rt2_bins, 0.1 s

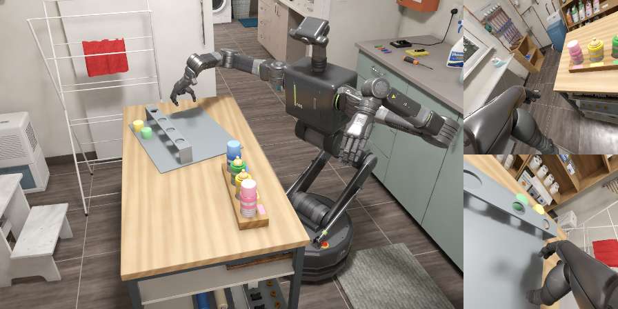R 410 -511 116, -28 -9 -95, 77 -62 -17, 75, tips 15 3 124, 24 91 126, 6 95 125, -10 40 66, -21 39 60. L 348 395 234, 0 0 -100, -97 -25 0, 96, tips 15 12 123, 21 -106 124, 4 -106 125, -13 -107 122, -28 -104 102. Base. Camera 1332 979 950, -52 -65 -55, -77 64 -2

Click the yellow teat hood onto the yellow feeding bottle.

0 148 121 129 130 122 122 69 128 128 128 128 127 128 128 128 128 128 128 128 128 128 128 128 128 128 128 128 128 0 128 128 128 128 128 128 128 128 128 128 128 128 128 128 128 128 128 128
